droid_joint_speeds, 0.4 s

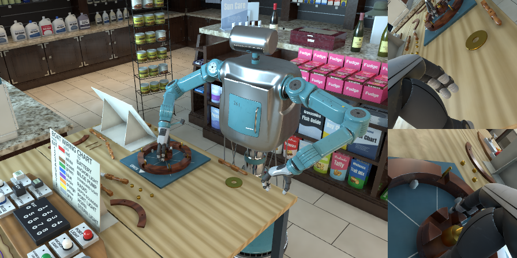R joints 32 58 -44 114 48 -55 17, 454 -250 45, 0 0 -100, 87 49 0, 80, tips 15 -3 125, 21 96 127, 4 89 126. L joints 52 81 -59 98 117 -63 -70, 400 380 117, 1 0 -100, -27 96 -1, 49, tips 16 -15 124, 22 -78 125, 4 -79 125. Torso joints 363. Base. Camera 1413 948 991, -62 -63 -47, -70 71 -3

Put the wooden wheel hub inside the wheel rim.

[0.00, 0.00, -0.05, -0.03, -0.05, 0.08, 0.09, 0.33, 0.000, 0.000, 0.000, 0.000, 0.000, 0.000, 0.000, 0.000, 0.000, 0.00, 0.00, 0.00, 0.00, 0.00, 0.00, 0.00, 0.49, 0.000, 0.000, 0.000, 0.000, 0.000, 0.000, 0.000, 0.000, 0.000, -0.002, 0.000, 0.000, 0.000]
